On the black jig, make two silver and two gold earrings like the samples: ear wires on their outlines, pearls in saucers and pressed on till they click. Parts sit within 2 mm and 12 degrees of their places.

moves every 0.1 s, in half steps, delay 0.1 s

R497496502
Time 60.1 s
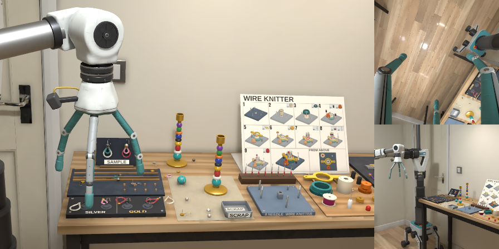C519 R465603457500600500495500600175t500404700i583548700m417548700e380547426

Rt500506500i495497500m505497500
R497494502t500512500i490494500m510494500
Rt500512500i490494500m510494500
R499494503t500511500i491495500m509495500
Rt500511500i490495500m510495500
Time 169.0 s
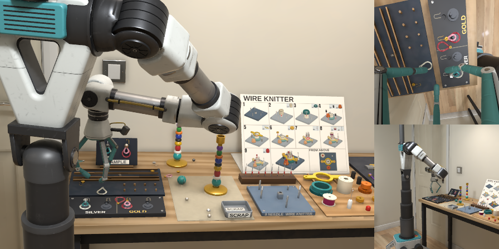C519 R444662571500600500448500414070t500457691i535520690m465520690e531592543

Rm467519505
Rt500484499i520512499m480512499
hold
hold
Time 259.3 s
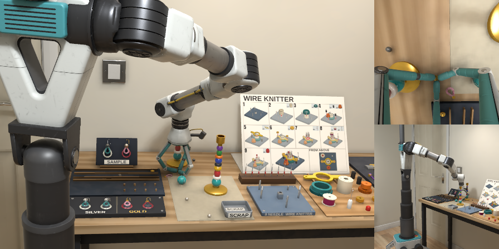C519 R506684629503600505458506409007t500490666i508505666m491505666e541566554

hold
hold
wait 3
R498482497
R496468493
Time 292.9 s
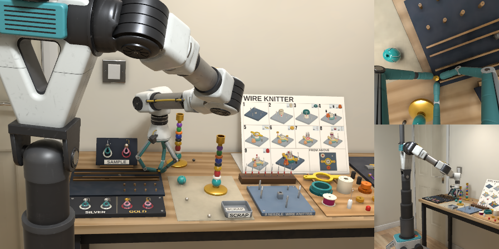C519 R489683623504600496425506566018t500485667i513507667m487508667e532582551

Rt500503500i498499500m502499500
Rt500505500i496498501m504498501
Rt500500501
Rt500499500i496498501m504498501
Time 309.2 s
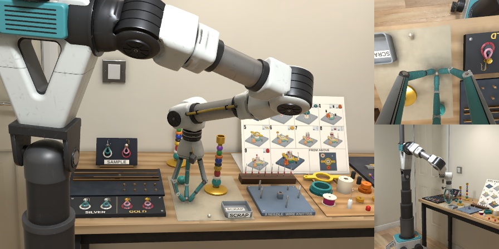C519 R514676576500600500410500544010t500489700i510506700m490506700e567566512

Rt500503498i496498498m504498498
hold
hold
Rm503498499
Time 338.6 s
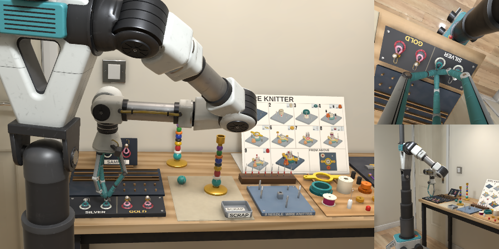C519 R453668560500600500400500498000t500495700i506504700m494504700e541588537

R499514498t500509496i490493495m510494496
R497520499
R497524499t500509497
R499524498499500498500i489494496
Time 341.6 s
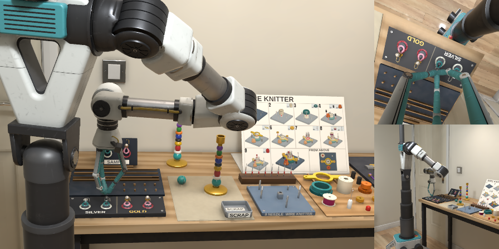C519 R453664561500600500400500498000t500496700i505504700m495504699e541587538

R506488634500512500500t500512495i486491493m513491494
R508494654502514499500t500513495i484490493m514491493e476470554
R508496661502514499500t500514494i483489492m516490492
R510500657502514499500t500511496i486491494m512492494
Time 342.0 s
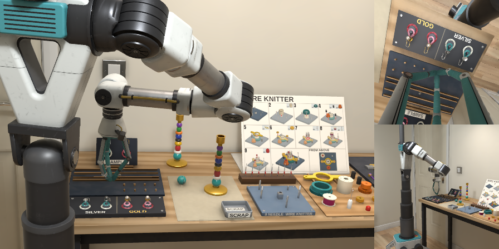C519 R454662580500600500400500504000t500497699i505504700m495504699e538583545

R507504645500514500500t500504499i494496498m504497498
R506518608
R503530568t500504498i494496497
R501528532503504501500
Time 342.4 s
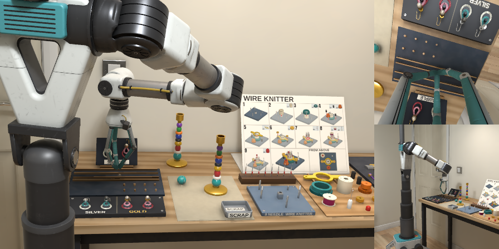C519 R456663603501600499401501511000t500496700i505504700m495504699e531580553

hold
hold
R498500501i494497498
hold
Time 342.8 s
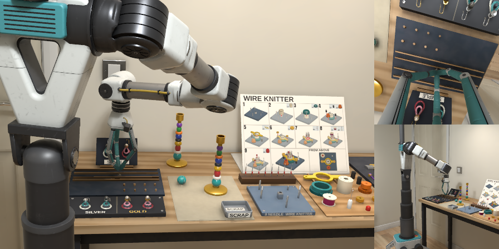C519 R456667607500600500401500513000t500496699i505504700m495504699e529581554

hold
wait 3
R498510497
R498522497
R498530497
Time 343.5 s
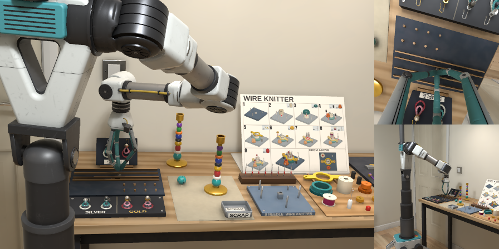C519 R456668607500600500401500513000t500496699i505504700m495504699e529581554

R499528498
R498520497t500504499
R499510498500498500500i495497498
R499502498500486500500t500504498
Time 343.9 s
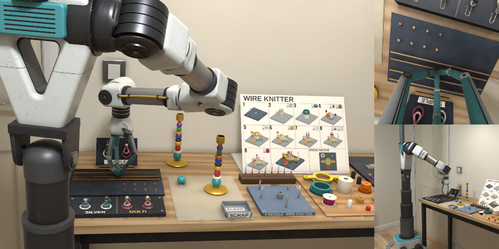C519 R456672607500600500401500513000t500496699i505504700m495504699e528583553

R499500498500474500500t500507497i491494496m508495496
R499500498500462500500m509494496
R499500498500454500500t500507498i491494496
R499500498500448500500
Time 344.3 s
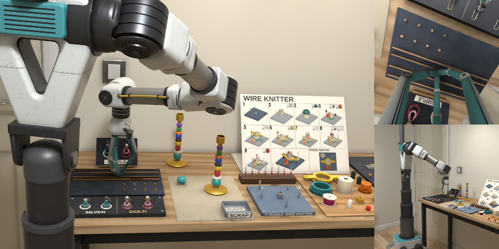C519 R456672607500600500400500499000t500497699i504503699m495504699e529582554

R497500499500446500500
R497500499500448500500t500508498i490494496
R499500498500454500500e504480511
R498500497500468500500
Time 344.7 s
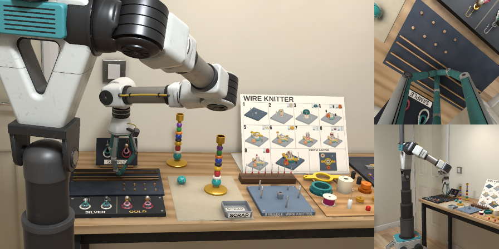C519 R456672607500600500405500469000t500497699i504503699m495504699e529579556

hold
hold
hold
Ri491494496
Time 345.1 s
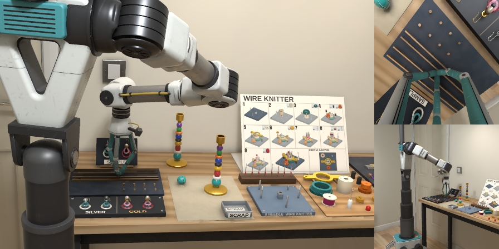C519 R456672607500600500408500462000t500497699i504503699m495504699e529578556

hold
hold
hold
Rt500507497
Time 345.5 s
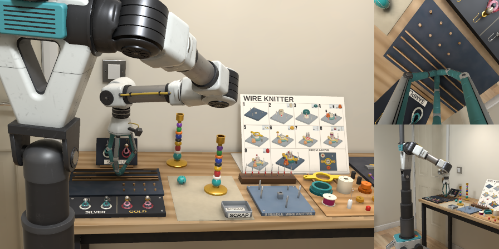C519 R456672607500600500408500461000t500497699i504503699m495504699e529578556

hold
hold
R503500501
R507500500
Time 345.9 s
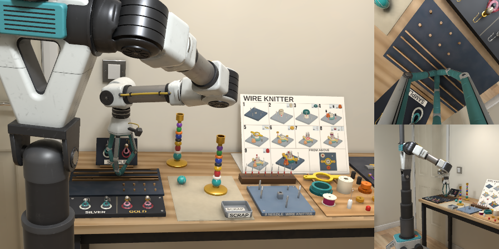C519 R456672607500600500408500461000t500497699i504503699m495504699e529578556

R513500502
R514500501
hold
hold
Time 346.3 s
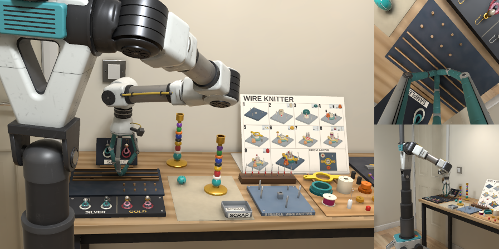C519 R458672608499600500408500461000t500496699i505504700m495504699e531578556

R502496499
R500490500501502497500
R500482500501508497500
R497476502502520499500t500508497i490493496m509493496
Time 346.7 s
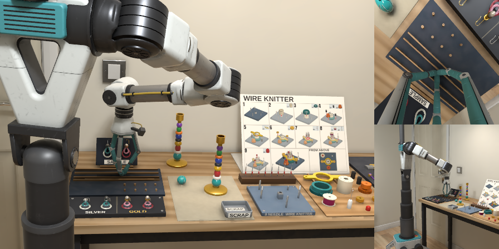C519 R458672608500600500408500462000t500496699i505503700m495504699e531577556

R495480503500540500500t500509497i488492495m511493496
R493488504500560500500t500510496i487492494m512492495
R493494504500574500500t500512495i485491493m513491494
R491496505500582500500t500513495i484490493m515490493
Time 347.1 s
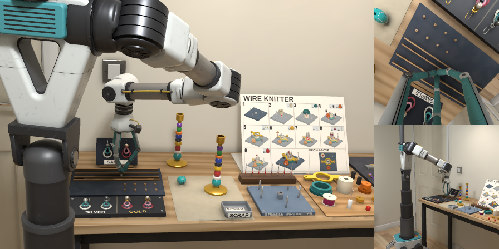C519 R458669608500600500401500483000t500496699i505503700m495504699e531578555

R491498505500586500500t500514495i483489492m516490493
R491498505500586500500t500506498i492495497m507495497
R491500505500586500500t500504499i494496498m504497498
R492500507500586500500i494496498
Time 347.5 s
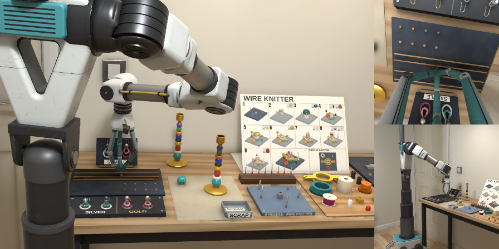C519 R457669610500600500404500528000t500496699i505504700m495504699e529582554

R491500505500586500500t500504498i494496497e486522492
R491498505500584500500e487520494
R493498504500572500500
R493498504500558500500
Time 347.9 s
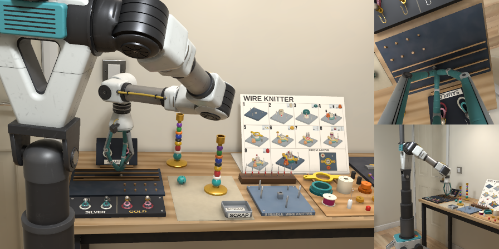C519 R456669611500600500427500568000t500496699i505504700m495504699e526586552

R497498502500538500500i494497498
R497498499
hold
hold
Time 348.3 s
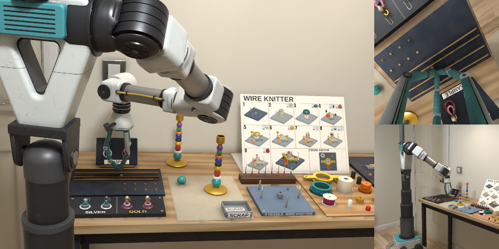C519 R456669611500600500443500582000t500496699i505504700m495504699e525588552

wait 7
Ri495497498
hold
Rt500504499
hold
hold
Rt500504498
hold
hold
R499498498501488497500
R500498496501474497500
R500498493502452499500
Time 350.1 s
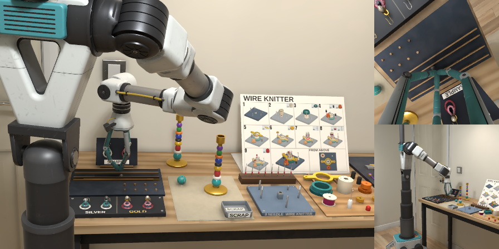C519 R456669611500600500441500581000t500496699i505504700m495504699e525588552

R502496492500436500500
R504496491500424500500
R504498491500418500500
R504496491500416500500
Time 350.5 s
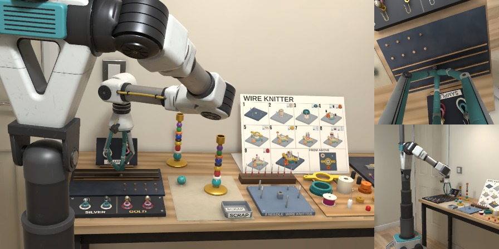C519 R456669610500600500417500556000t500496699i505504700m495504699e527586553

R503498489500416500500
R503496489500416500500
R504498491500418500500m505496498e517470509
R504502491500428500500e514474508
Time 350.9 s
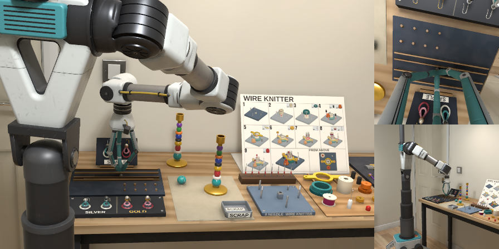C519 R457669609500600500401500514000t500496699i505504700m495504699e529582554

R503506493500442500500
R500514493500462500500
R500518496
R498516497
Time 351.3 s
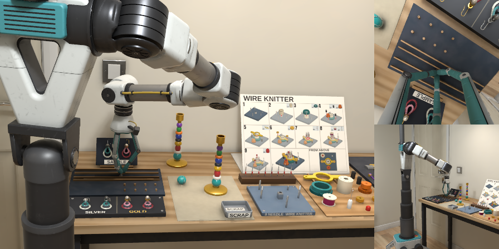C519 R458670608500600500401500484000t500496699i505504700m495504699e530579555

R499510498
R503502501
R507500500t500508497i489494495m510493496
R510500501t500507497i491495496m509494496
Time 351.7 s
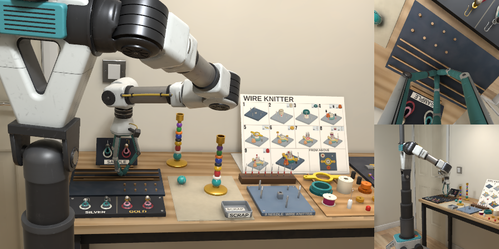C519 R458672608500600500402500482000t500496699i505504700m495504699e530579555

hold
R504494500i491494496
R499488498500502500500t500507498
R497480499500510500500i490494496
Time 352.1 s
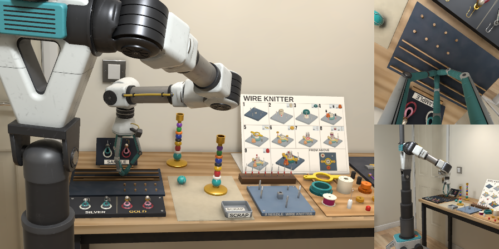C519 R459672608500600500402500482000t500496699i505504699m495504699e531579554

R494476501500520500500t500509498i489493496m510494496
R490482503499542498500t500510497i488492495m511493495
R489488504499562498500t500507498i491495497m508495497
R485494506500576500500t500504498i494496497m505496498
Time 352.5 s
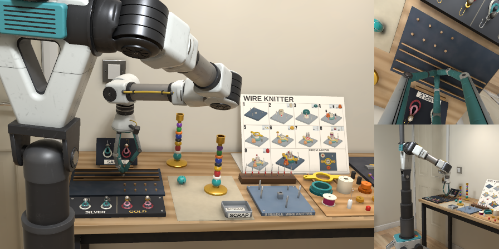C519 R459669609500600500400500495000t500496699i505503700m495504699e531579554

R485496506500584500500
R484498508500586500500i494496497m505496498
R484498508500588500500m505497498
R484498508500588500500i494497498e479522496
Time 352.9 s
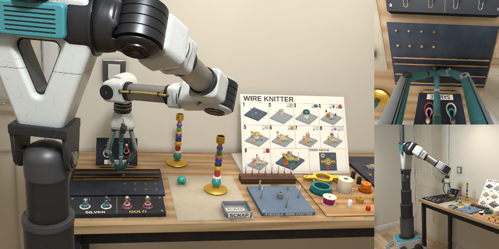C519 R457669610500600500408500539000t500496699i505504700m495504699e528583554

R484496508502584499500
R487498505501574497500
R489498504500558500500
R492498502500538500500
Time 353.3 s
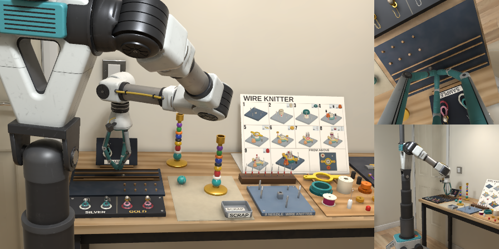C519 R455669611500600500433500574000t500496699i505504700m495504699e525587553

hold
hold
hold
hold
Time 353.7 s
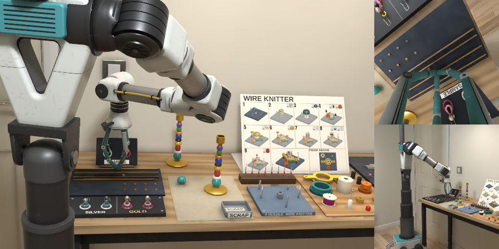C519 R454669612500600500443500582000t500496699i505504700m495504699e523588552

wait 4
R498502489500502496500
R500506481499506494500t500504499
R501514478499506494500
R502520480499506494500i495497498
R501524486t500504498
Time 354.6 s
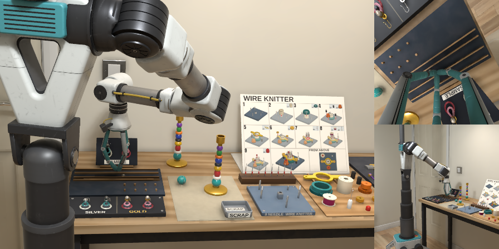C519 R454670610502600500445502583000t500496699i505504700m495504699e523589552

R499526491
hold
R501510497
R507502500
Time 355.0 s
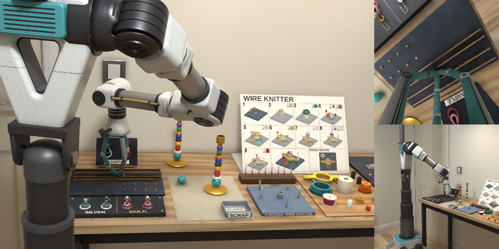C519 R455674608504600499446503584000t500496699i505504700m495504699e522591551

R514500501
R522500501
R527500502
R527500502t500515494i480488490m520488491
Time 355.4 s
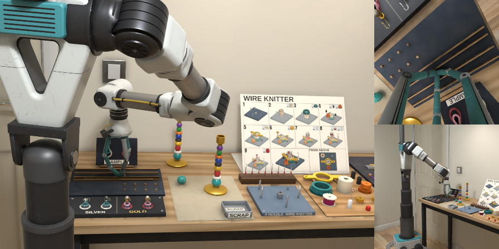C519 R457674609504600499446503584000t500496699i505504700m495504699e523590551

R527500502t500529486i463478477m536478478
R527498502t500533483i458475472m541475473
R527498502t500526487i467480480m532480480
R527498502t500525489i468480481m531480482
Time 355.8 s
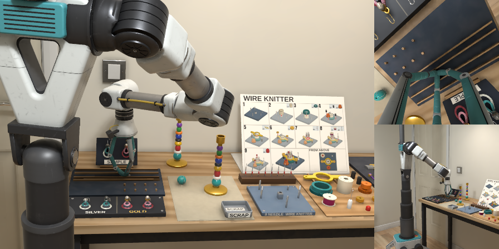C519 R461674609504600499446503584000t500498698i504504699m497504699e526590549

R525498503t500528487i463477477m535477478
R525498503t500532484i459475473m540475474
R528498504t500536481i455472468m544473469
R528498504t500537480i453471466m545471467
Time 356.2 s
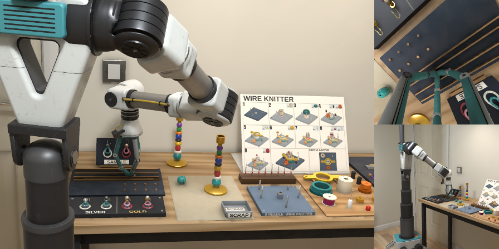C519 R466674610504600499446503584000t500498697i504504699m497504699e529589548

R527498502t500536480i453472466m545472467
R525498503t500529485i461477474m537476475
R527498502t500521490i470482482m528482483
R527498502t500512495i480488490m518487490
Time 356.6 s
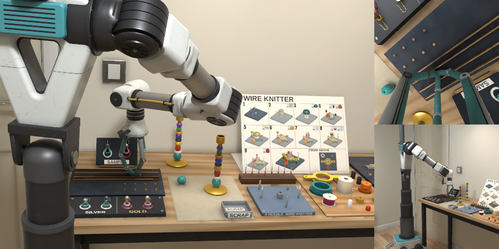C519 R470674611504600499446503584000t500500697i504504699m497505699e531588547

R527498502t500504499i490494496m508494496
R525498503t500499501i496498499m502498499e519488496
R527498502t500500499m502498499
R528498504t500501499i496498498
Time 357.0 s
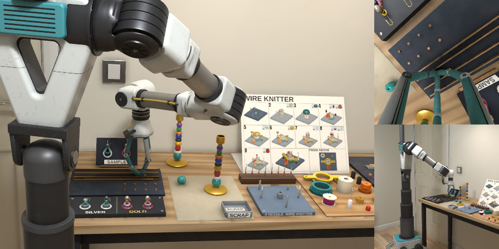C519 R474674611504600499446503584000t500497698i505504700m495505699e534587546

R527498502
R527498502
R527498502
R525498503t500498501i499500501m501500501
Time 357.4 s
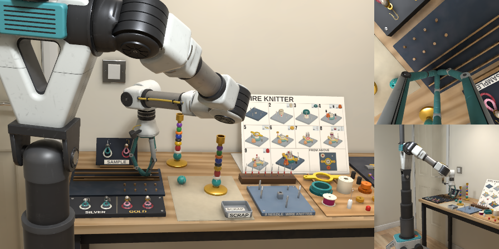C519 R479674612504600499446503584000t500496698i505504699m495505699e536585545

R525498503
R523498503m502500500
R522500501t500500501i497499500m502499500
R519500500t500501500i496498499m502498499
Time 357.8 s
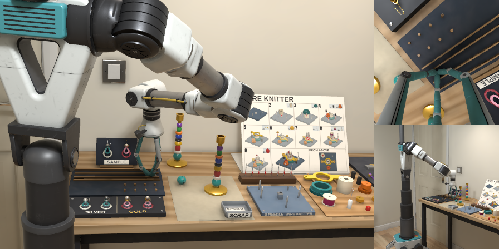C519 R483674613504600499446503584002t500494699i507505701m495505700e538584544

R516500500t500502500
R513500499t500512495i481489491m518488491
R512500500t500526487i464479478m535479478
Rt500537479i452472465m548471465
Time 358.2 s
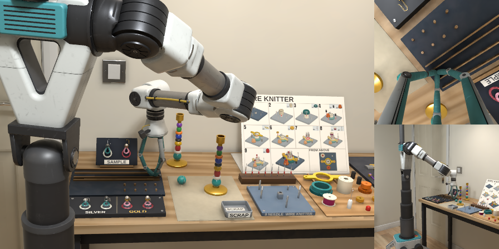C519 R486674613504600499446503584000t500495699i505504700m496504700e539584543

R502496499t500535480
R497486499
R496476498t500532483i453473466
R502472499501492502500t500520490i462484478m526479480
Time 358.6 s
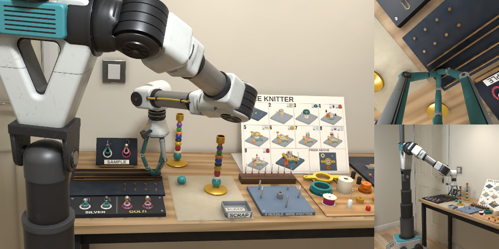C519 R487674613504600499446503584000t500501695i507498699m508506696e540583543

R512474500500482504500t500481509i512514510m476503512
R520480502501474506500t500465514i533526518m453516523
R522486501501470506500t500465514i533527517m454517521
R514490501i521522509m468512512
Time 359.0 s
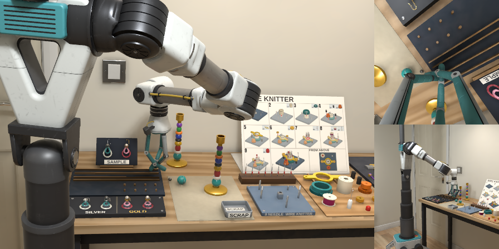C519 R489670614502600499440502580019t500508692i495481690m521500687e542581542

Rm483504505
Ri500507500m494497500
R499498498500498500500i498505500m497497500
hold
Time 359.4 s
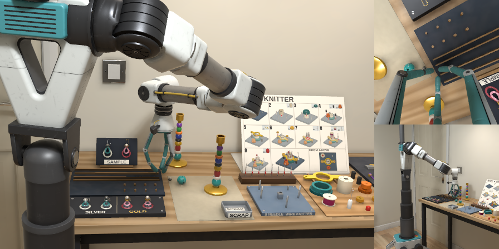C519 R491669614501600500433500574018t500485700i515504699m488510699e544580541

hold
hold
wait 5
R497484499
R499474498500502500500
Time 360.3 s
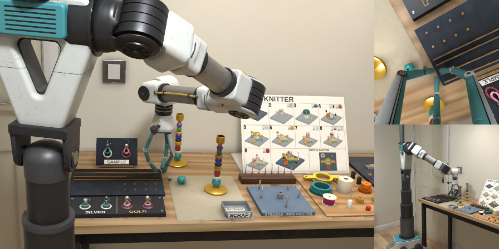C519 R491669614500600500433500574018t500484700i513508699m487508699e544580541

R502468496500514500500
R509472492500532500500
R516480488500558500500e516496484
R524492486500578500500
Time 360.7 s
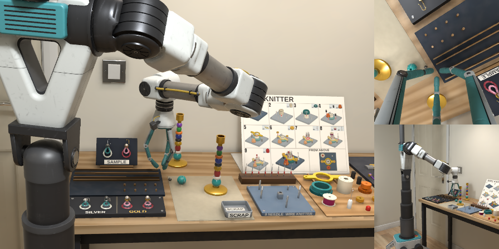C519 R491665614500600500440500580018t500484700i513508699m487508699e545579541

R529498483500592500500
R529502483500598500500
R529506483500594500500
R526514485500586500500
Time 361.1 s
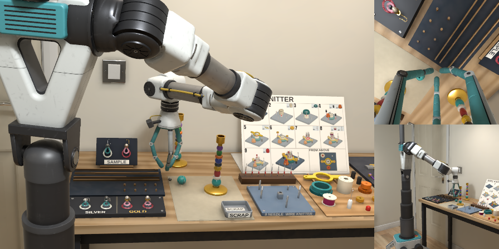C519 R497665611500600500491500600018t500484700i513508699m487508699e548581536

R518524487500562500500
R511532491500538500500
R504526495
R499514498502508499500
